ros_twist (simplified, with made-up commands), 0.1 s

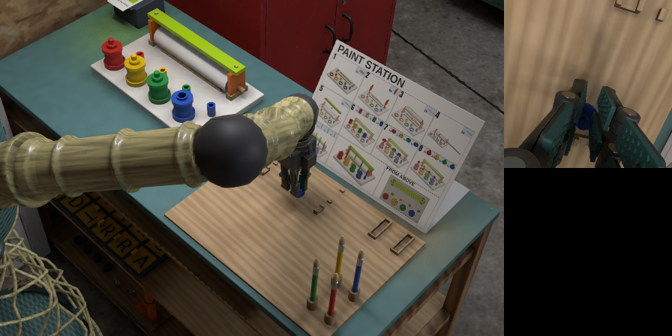R 700 -424 65, 0 0 -100, 100 7 1, 15. Base. Camera -154 -1259 1407, 44 51 -73, 76 -65 0

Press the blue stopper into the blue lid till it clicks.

twist: {linear: {x: -0.021, y: 0.235, z: 0.057}, angular: {x: 0.00, y: 0.00, z: 0.00}}
gripper: {position: 0.000}
cmd_vel: {linear: {x: 0.000, y: 0.000}, angular: {z: 0.00}}
